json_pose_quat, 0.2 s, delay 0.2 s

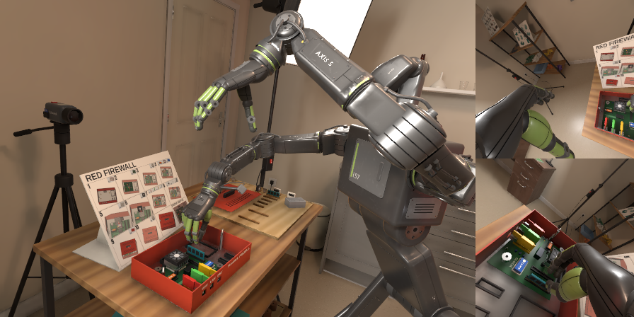R 589 -96 85, 5 5 -100, 70 71 7, 10, tips 15 34 124, 24 60 125, 6 60 126, -10 41 63, -22 40 56. L 578 120 479, 0 0 -100, -100 0 0, 96, tips 15 12 123, 21 -106 124, 4 -106 125, -13 -107 122, -28 -104 102. Base. Camera 708 723 568, -25 -93 -25, -97 23 11
{"right": {"position": [0.589, -0.096, 0.085], "rotation": [0.013, 0.378, 0.925, 0.030], "gripper": 0.010, "thumb": [0.015, 0.034, 0.124], "index": [0.024, 0.060, 0.125], "middle": [0.006, 0.060, 0.126], "ring": [-0.010, 0.041, 0.063], "little": [-0.022, 0.040, 0.056]}, "left": {"position": [0.578, 0.120, 0.479], "rotation": [0.000, 0.707, -0.707, -0.001], "gripper": 0.096, "thumb": [0.015, 0.012, 0.123], "index": [0.021, -0.106, 0.124], "middle": [0.004, -0.106, 0.125], "ring": [-0.013, -0.107, 0.122], "little": [-0.028, -0.104, 0.102]}, "base": [0.000, 0.000, 0.000]}

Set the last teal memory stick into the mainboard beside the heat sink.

{"right": {"position": [0.589, -0.096, 0.097], "rotation": [0.012, 0.378, 0.925, 0.030], "gripper": 0.011, "thumb": [0.016, 0.035, 0.124], "middle": [0.006, 0.059, 0.126], "ring": [-0.010, 0.041, 0.066], "little": [-0.022, 0.039, 0.059]}, "left": {"position": [0.578, 0.121, 0.478]}}
